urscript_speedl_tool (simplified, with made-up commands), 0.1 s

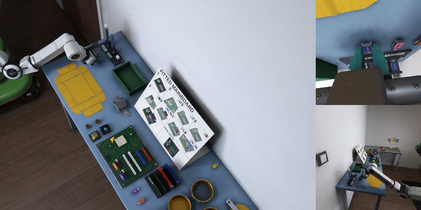R -242 1605 1162, 48 80 37, -61 0 79, 19. Base. Camera 2425, 5 88 48, 100 -6 0

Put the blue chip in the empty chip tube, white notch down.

speedl(in_tool([0.002, -0.003, 0.007, 0.00, 0.00, 0.00]), a=5)
rq_move(229)
set_base([0.000, 0.000, 0.00])
